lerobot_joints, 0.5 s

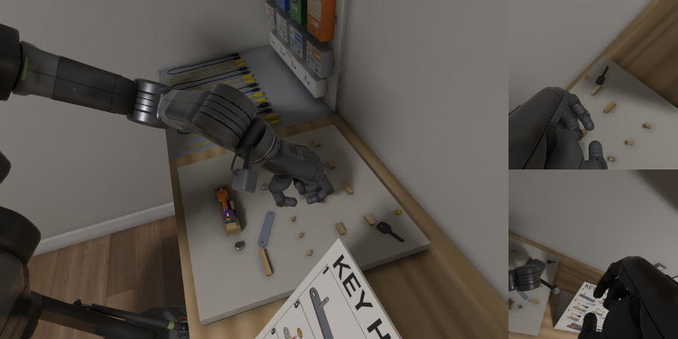R joints 134 7 -68 92 -82 113 -93, 299 46 563, 0 0 -100, 100 0 0, 11, tips 18 29 106, 17 65 108, 6 44 74, -10 40 66, -21 39 60. L joints 41 28 -46 105 21 -89 51, 508 140 95, -1 0 -100, -100 -7 1, 6, tips 18 -32 106, 18 -62 108, 7 -43 74, -10 -40 66, -21 -39 60. Torso joints 378. Base. Camera 472 -204 533, -8 71 -70, 99 -1 -12
{"right_j1.pos": 134.3, "right_j2.pos": 7.3, "right_j3.pos": -67.6, "right_j4.pos": 91.6, "right_j5.pos": -81.6, "right_j6.pos": 113.1, "right_j7.pos": -92.7, "right_grip.pos": 11, "right_thumb_x.pos": 17.6, "right_thumb_y.pos": 28.5, "right_thumb_z.pos": 106.4, "right_index_x.pos": 17.4, "right_index_y.pos": 65.3, "right_index_z.pos": 107.7, "right_middle_x.pos": 6.1, "right_middle_y.pos": 43.8, "right_middle_z.pos": 74.2, "right_ring_x.pos": -10.2, "right_ring_y.pos": 40.0, "right_ring_z.pos": 66.3, "right_little_x.pos": -21.0, "right_little_y.pos": 39.1, "right_little_z.pos": 60.0, "left_j1.pos": 41.1, "left_j2.pos": 27.7, "left_j3.pos": -46.2, "left_j4.pos": 104.5, "left_j5.pos": 20.6, "left_j6.pos": -89.2, "left_j7.pos": 50.8, "left_grip.pos": 6, "left_thumb_x.pos": 17.5, "left_thumb_y.pos": -31.7, "left_thumb_z.pos": 106.5, "left_index_x.pos": 17.9, "left_index_y.pos": -62.4, "left_index_z.pos": 107.8, "left_middle_x.pos": 6.6, "left_middle_y.pos": -43.4, "left_middle_z.pos": 74.4, "left_ring_x.pos": -9.8, "left_ring_y.pos": -40.3, "left_ring_z.pos": 65.8, "left_little_x.pos": -21.4, "left_little_y.pos": -39.0, "left_little_z.pos": 59.7, "t1.pos": 377.6, "forward.pos": 0.0, "left.pos": 0.0, "turn_left.pos": 0.0}

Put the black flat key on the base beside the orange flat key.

{"right_j1.pos": 134.4, "right_j2.pos": 7.2, "right_j3.pos": -67.5, "right_j4.pos": 91.4, "right_j5.pos": -81.5, "right_j6.pos": 113.2, "right_j7.pos": -92.6, "right_grip.pos": 12, "right_thumb_x.pos": 17.8, "right_thumb_y.pos": 27.8, "right_thumb_z.pos": 106.5, "right_index_x.pos": 17.3, "right_index_y.pos": 65.4, "right_index_z.pos": 107.7, "right_middle_x.pos": 6.1, "right_middle_y.pos": 43.9, "right_middle_z.pos": 74.8, "right_ring_x.pos": -10.3, "right_ring_y.pos": 40.8, "right_ring_z.pos": 65.9, "right_little_x.pos": -20.4, "right_little_y.pos": 38.8, "right_little_z.pos": 59.9, "left_j1.pos": 55.3, "left_j2.pos": 5.9, "left_j3.pos": -47.1, "left_j4.pos": 58.8, "left_j5.pos": 5.5, "left_j6.pos": -84.9, "left_j7.pos": 68.4, "left_grip.pos": 7, "left_thumb_x.pos": 17.5, "left_thumb_y.pos": -31.3, "left_thumb_z.pos": 106.5, "left_index_x.pos": 17.9, "left_index_y.pos": -62.3, "left_index_z.pos": 107.7, "left_middle_x.pos": 6.6, "left_middle_y.pos": -43.5, "left_middle_z.pos": 74.6, "left_ring_x.pos": -9.9, "left_ring_y.pos": -40.5, "left_ring_z.pos": 65.3, "left_little_x.pos": -21.2, "left_little_y.pos": -39.0, "left_little_z.pos": 59.8, "t1.pos": 376.9, "forward.pos": 0.0, "left.pos": -0.1, "turn_left.pos": 0.0}
